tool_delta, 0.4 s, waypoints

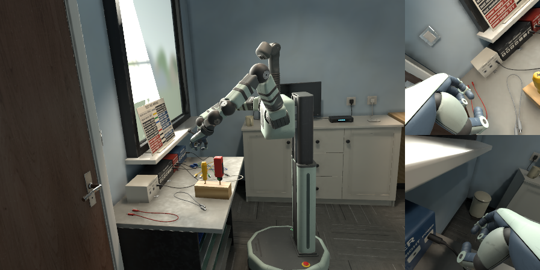R -114 646 2156, -51 85 11, 32 7 94, 10, tips 14 24 91, 14 55 92, 5 37 62, -8 34 55. L -51 433 1371, 4 98 17, 97 0 -23, 10, tips 15 -24 90, 14 -55 91, 5 -37 62, -8 -34 56. Base. Camera 739, -2 25 97, 100 8 0

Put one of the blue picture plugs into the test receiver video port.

R500500496500500500500t500500500i500500499m500500500r500500499 L500500500500500500499t500500500i500500500m500500500r500499500 B500500500
